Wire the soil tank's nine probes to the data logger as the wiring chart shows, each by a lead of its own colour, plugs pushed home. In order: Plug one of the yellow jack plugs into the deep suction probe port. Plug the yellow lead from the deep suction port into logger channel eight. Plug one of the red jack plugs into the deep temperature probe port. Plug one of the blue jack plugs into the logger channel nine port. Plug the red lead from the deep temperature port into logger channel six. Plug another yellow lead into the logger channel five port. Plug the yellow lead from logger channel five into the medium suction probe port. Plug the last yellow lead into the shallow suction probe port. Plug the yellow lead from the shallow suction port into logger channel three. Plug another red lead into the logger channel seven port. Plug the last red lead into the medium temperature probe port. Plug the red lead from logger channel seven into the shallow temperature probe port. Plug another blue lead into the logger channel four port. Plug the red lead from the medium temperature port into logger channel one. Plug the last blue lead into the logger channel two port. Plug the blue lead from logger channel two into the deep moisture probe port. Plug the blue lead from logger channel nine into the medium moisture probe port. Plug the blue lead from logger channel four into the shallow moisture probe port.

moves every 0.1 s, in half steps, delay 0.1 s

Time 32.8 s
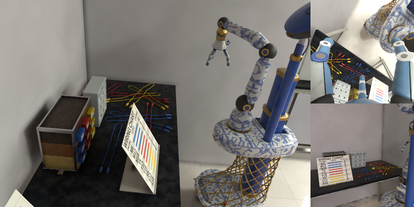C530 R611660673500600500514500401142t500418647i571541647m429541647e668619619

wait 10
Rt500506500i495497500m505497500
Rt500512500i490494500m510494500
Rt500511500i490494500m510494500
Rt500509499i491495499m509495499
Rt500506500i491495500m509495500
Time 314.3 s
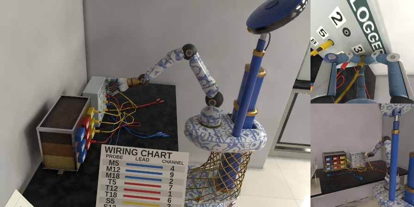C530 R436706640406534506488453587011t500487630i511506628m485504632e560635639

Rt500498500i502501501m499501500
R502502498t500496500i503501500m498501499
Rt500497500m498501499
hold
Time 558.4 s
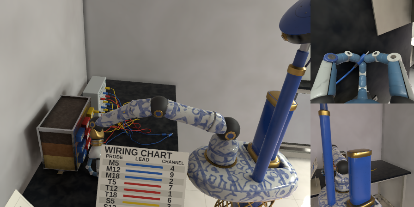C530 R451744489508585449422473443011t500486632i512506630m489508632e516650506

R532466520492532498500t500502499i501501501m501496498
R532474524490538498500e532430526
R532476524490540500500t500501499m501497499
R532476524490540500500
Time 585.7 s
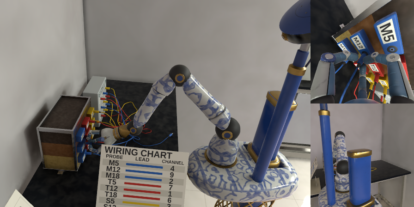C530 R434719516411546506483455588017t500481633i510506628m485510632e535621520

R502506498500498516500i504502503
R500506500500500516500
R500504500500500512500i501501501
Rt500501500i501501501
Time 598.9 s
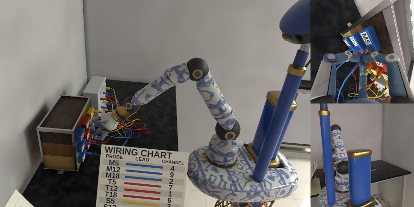C530 R440701514429570504470464588010t500485633i510506631m490508632e550607507

hold
hold
hold
hold
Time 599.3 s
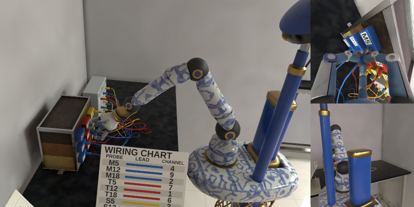C530 R440701514429570504470464588011t500485633i511506631m490508632e550607507

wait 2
R488502504500500498500
R478504506500502496500
R478506508
R486506508500500498500
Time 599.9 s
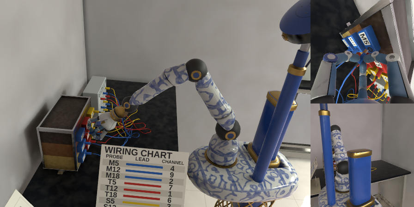C530 R438702515430571504469465588011t500485633i511506631m490508632e548608505

R492508508
R494506504
R496502502
R496496500
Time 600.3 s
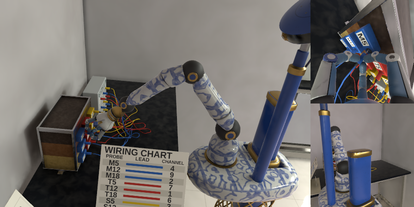C530 R436704516431572504469465588011t500485633i511506631m489508632e545610506

R494496498
R496496498t500503498i498500499m503497497
Ri498499499m504497497
R498498500t500504498i498499499
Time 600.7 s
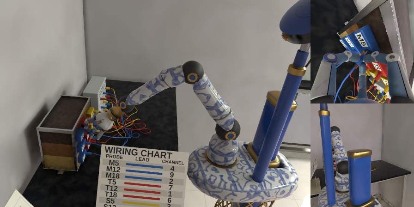C530 R435703516431572504469465588011t500485632i510506631m489508632e545610506

Ri500500501
Rm504496497
hold
Rm505496496
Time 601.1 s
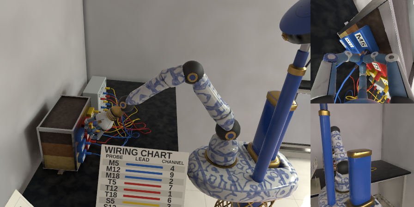C530 R435703516431572504469465588010t500486632i509506631m489508632e545610506

hold
hold
R498500498500500504500t500505497i498499499m506495495
R496500498500500510500t500508495i494497496m510493492
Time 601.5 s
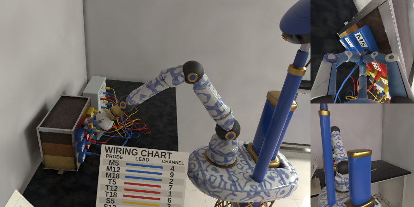C530 R435703516430572504469465588010t500486632i509506631m489508632e545610506

R494498500500500512500t500510493i491495494m512491490
R494498500500500510500i493496495m512491489
R496498498500500510500t500507495i499499500m509492492
R496498496500498510500i500500501
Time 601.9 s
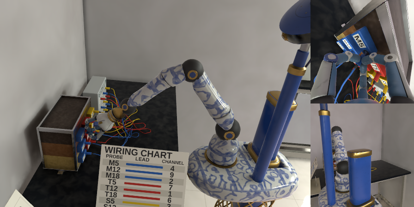C530 R434702516425565505473462588007t500486632i506504628m490509632e546610511

R494498498500498510500t500509493i499500501m510490490
R494498498500500510500i498499501m511489489
R496498498500500508500t500510492
R496500498m511488488
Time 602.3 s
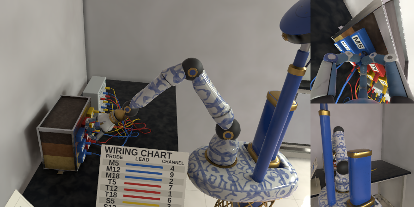C530 R434702516420560505475460588007t500486632i506503628m490510631e546610515

hold
hold
hold
R494500498t500512491i496499500m513486486
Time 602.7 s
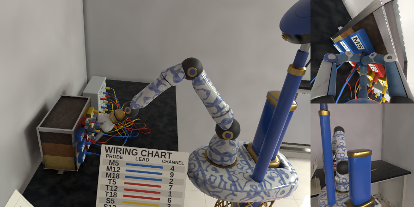C530 R433702516420560505475460588007t500486632i506503628m490510631e546611515

R492500498t500514489i494498498m515485483
Ri493498498
hold
Ri494498498m515484482
hold
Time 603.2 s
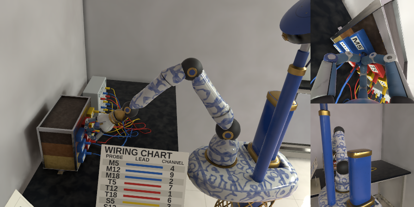C530 R433702516420560505475460588007t500486632i506503628m490509631e545611515

Rt500511491i496499499m513489487
R498500502t500504497i498500500m505495496
R500500502t500499500i501500500m499500500
R502502502500500506500t500498500i501501500m499501500
R504504502500500512500t500498500i502501500m498501500e498506534
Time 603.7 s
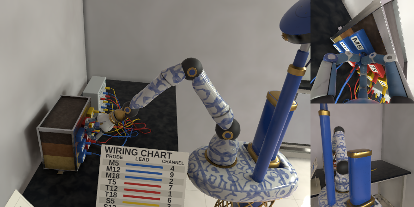C530 R433702516420560505475460588007t500486632i506503628m490510632e545611515

R504506502500500514500t500497500i503502500m497502500
R502504500500500516500t500497500i503502500
R504506498500498518500t500497500
R504506498500498518500t500499500i504502502m499500501
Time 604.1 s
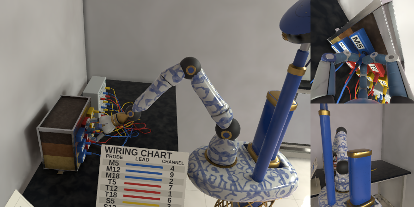C530 R433702516415552506480457588014t500482632i509505628m488511631e545612521

R502506498500500516500i505503503m498499501
R502506498500500516500i505503503m498498501
R502504498500498516500
R504504500500498514500m499499500
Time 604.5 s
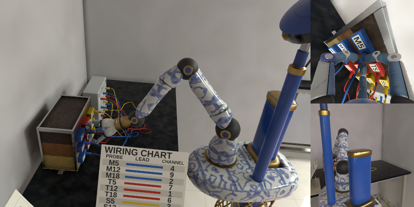C530 R434703516408540506486454588019t500481632i514508631m485510632e542616527

R502502500500500510500i501501501
Ri501501501m499500500
hold
Rt500503500i498499501m502498500
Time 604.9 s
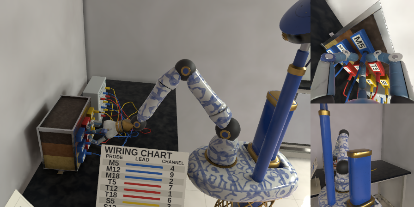C530 R434703516406534505488453588021t500481632i515509632m484510632e541617528

Rt500505500i496498500m504497500
Rt500505500i496497500
Rt500504500i498499500m504498500
Rt500504500i501500500m501500500
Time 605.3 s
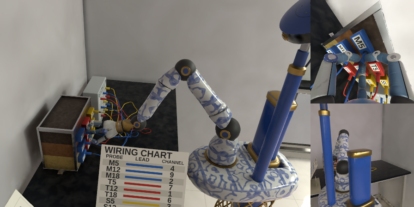C530 R434703516406534505488453588013t500486632i513508633m487507633e541617528

Rt500502500i500500499
Rt500505496i490494493m509495493
Rt500509493i484491488m515491488
Rt500510492i482490487m516490487
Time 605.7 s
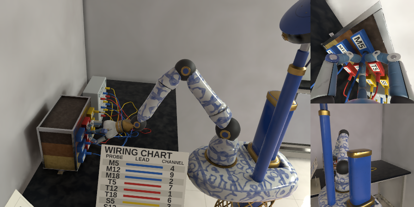C530 R434703516406534505488453588010t500489632i513507632m489506632e541617528

R494502500t500511492i481490485m517490486
R486502500t500512490i479489482m518490484
R480504500t500513490i478488481m520489483
R476504502
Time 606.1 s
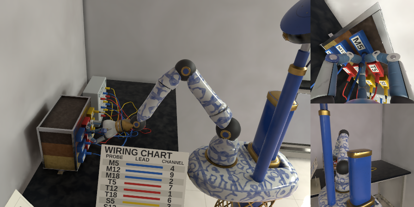C530 R433703516406534505488453588009t500489630i513507631m489505631e540618528

R474504502i479488483m520490484
R470504502m520489483
R470504502
R466504502
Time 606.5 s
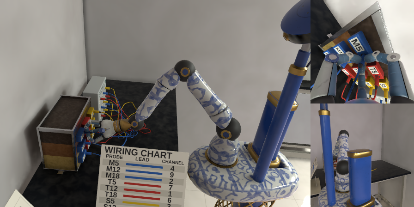C530 R431703516406534505488453588009t500489630i512506629m489504630e539619528

R466504502
R474506502t500511494i485492492m517493489
R484506502t500504498i495497499m507498497
R494506500t500499500i501500502m501500500
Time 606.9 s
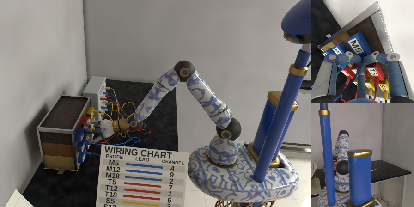C530 R430702516406534505488453587009t500488630i511506627m487503630e539619527

R502506500t500499500i502501502m500501500
R506506500t500498500m500501500
Rt500498500i502501501m499501500
R502500502t500497500i502501500m498501500
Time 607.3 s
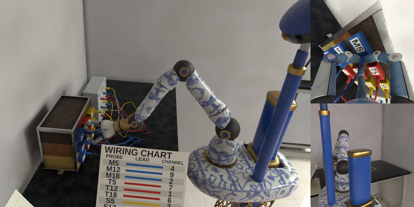C530 R431703516406534505488453588014t500486630i514508630m486505631e540618528

hold
Rt500498500m498502500
R504498500t500497501i501501502m498503501
R518492500i502501502m498503501
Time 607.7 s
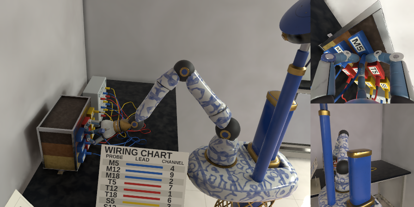C530 R431703516406534505488453588018t500483630i515509629m485506631e540618528

R534482500t500497502i502501503
R544468497m499502501
R550458495t500497501i503502501m497503501
R558446491500498492500t500492501i507504501m492505501
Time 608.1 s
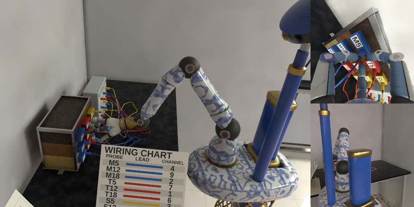C530 R439698515406534505488453587024t500480632i517510632m483509632e545614527

R566442485500496482500t500491500i507505500
R580452469502492466500t500494500m495503500
R590468459501488454500i503502500
R584478459501488454500m499501500
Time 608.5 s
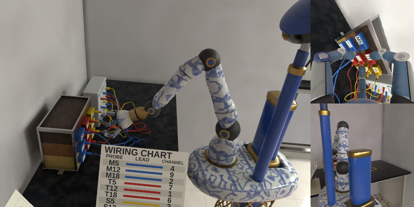C530 R454688510413549501476456586040t500471633i524514632m476514633e563601519

R570484465504490460500
R562484467502490462500
R574480459501488456500
R589478455505486450500
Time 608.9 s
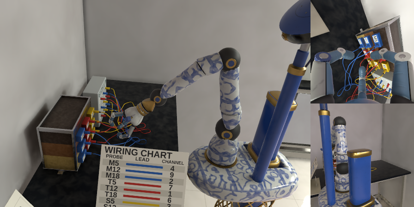C530 R472685500434575494454467582042t500471633i525515633m475514633e583594506

R593474447509484450500
R591472437509480454500
R585470425510476462500
R575468417508474470500
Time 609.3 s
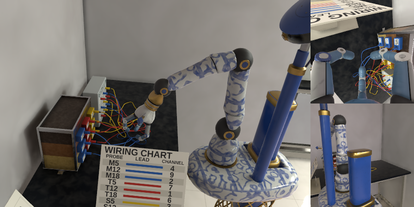C530 R490680488459591492436478574042t500471633i525515633m475515633e591593504

R563468415506474480500
R551470417504474488500
R537476434502478494500
R527482452500482496500e504500506
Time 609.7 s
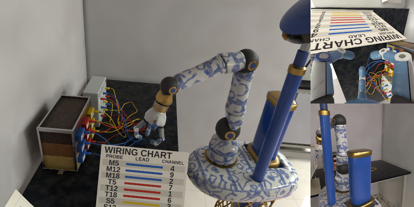C530 R503674471471595490421483560042t500471633i525515633m475515633e596593502

R514488472
hold
R500500498
hold
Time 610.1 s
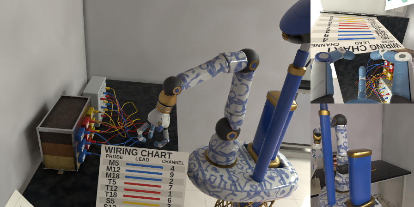C530 R506672466473596488418484555042t500471633i525515633m475515633e597593503

hold
R498516494500498500500
R494538488
R488550488
R486552490
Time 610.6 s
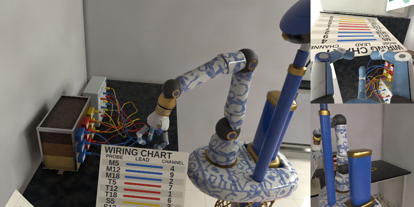C530 R505678464474596488417484554042t500471633i525515633m475515633e593593502

R488550492
R488544494500500500500
R492528496
hold
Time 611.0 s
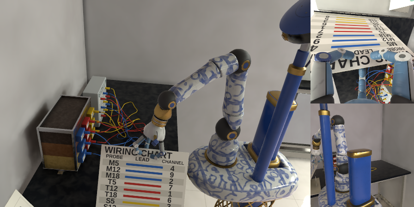C530 R502687463474596488417484554042t500471633i525515633m475515633e587593501

hold
Rt500503500i499499500m502499500
Rt500506500i496497500m504497500
Rm504497500
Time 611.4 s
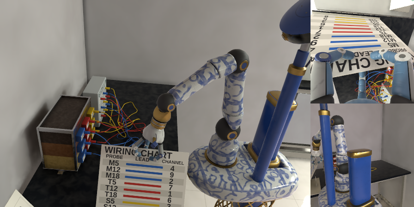C530 R502688462474596488418484554041t500472633i525515633m475514633e586593501

Rt500504500i496498500m504497500
Rt500503500i496498500m505498500
Ri496498500m505498500
Rt500503500i496497500m505498500
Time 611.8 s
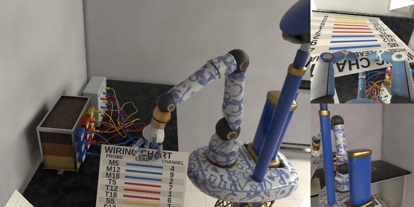C530 R502688462474596488418484554028t500478633i520511633m481511633e586593501

Rt500503500i496497500m504497500
Rt500504500i496498500m504497500
Rt500504500i495498500m504497500
Rt500504500i495498500m505497500
